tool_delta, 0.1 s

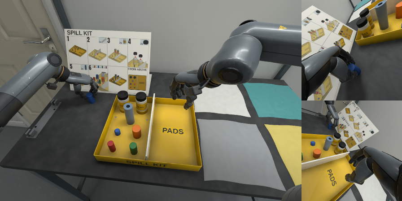R 103 343 336, 0 100 0, -47 0 88, 37, tips 17 20 124, 26 74 125, 6 73 124, -15 73 121. L -292 473 494, 1 100 0, -85 0 -53, 23, tips 16 -28 123, 25 -66 124, 6 -67 125, -14 -62 121. Base. Head -11 46. Camera 519, 0 72 70, 100 0 0

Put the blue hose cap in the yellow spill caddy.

R500500500500500500499t500499500i500500500m500500500r500500500 L501500492500500500485t501492498i500505498m500503498r500500500 B500500500
